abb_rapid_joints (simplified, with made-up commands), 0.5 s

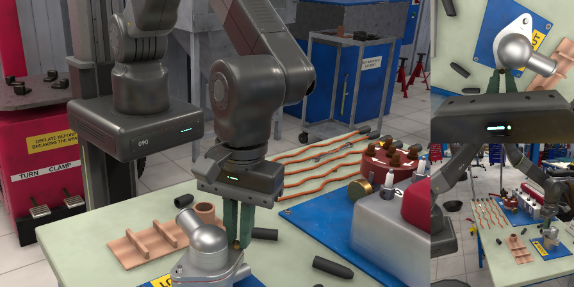R joints 13 56 68 0 55 56, 628 -199 91, 0 0 -100, -93 -36 0, 11. Torso joints 502. Camera 1006 -579 465, -69 61 -39, 66 75 1
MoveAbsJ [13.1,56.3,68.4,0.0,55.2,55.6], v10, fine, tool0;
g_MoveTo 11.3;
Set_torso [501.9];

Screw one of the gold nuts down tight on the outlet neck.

MoveAbsJ [13.0,57.0,67.1,0.1,55.9,103.8], v20, fine, tool0;
g_MoveTo 0.3;
